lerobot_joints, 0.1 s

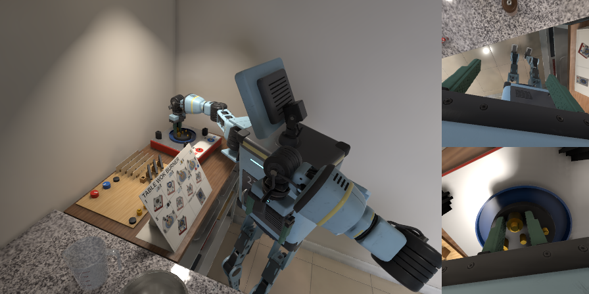R joints 109 120 -100 51 -91 85 7, -36 -852 988, 0 -1 -100, -97 -26 0, 34. L joints 134 41 -84 112 125 -105 78, 326 166 1287, 0 0 -100, 0 -100 0, 110. Torso joints 505. Base. Camera 762 402 1825, -59 -60 -54, -76 65 10
{"right_j1.pos": 108.7, "right_j2.pos": 119.9, "right_j3.pos": -100.1, "right_j4.pos": 51.4, "right_j5.pos": -91.4, "right_j6.pos": 84.8, "right_j7.pos": 7.1, "right_grip.pos": 31, "left_j1.pos": 134.0, "left_j2.pos": 40.8, "left_j3.pos": -83.6, "left_j4.pos": 112.4, "left_j5.pos": 125.2, "left_j6.pos": -104.8, "left_j7.pos": 77.8, "left_grip.pos": 100, "t1.pos": 505.0, "forward.pos": 0.0, "left.pos": 0.0, "turn_left.pos": 0.0}

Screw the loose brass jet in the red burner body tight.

{"right_j1.pos": 108.6, "right_j2.pos": 119.9, "right_j3.pos": -100.3, "right_j4.pos": 51.7, "right_j5.pos": -91.5, "right_j6.pos": 84.6, "right_j7.pos": -20.9, "right_grip.pos": 31, "left_j1.pos": 133.6, "left_j2.pos": 40.8, "left_j3.pos": -83.8, "left_j4.pos": 112.4, "left_j5.pos": 125.0, "left_j6.pos": -104.6, "left_j7.pos": 77.6, "left_grip.pos": 100, "t1.pos": 506.1, "forward.pos": 0.2, "left.pos": 0.1, "turn_left.pos": 0.0}
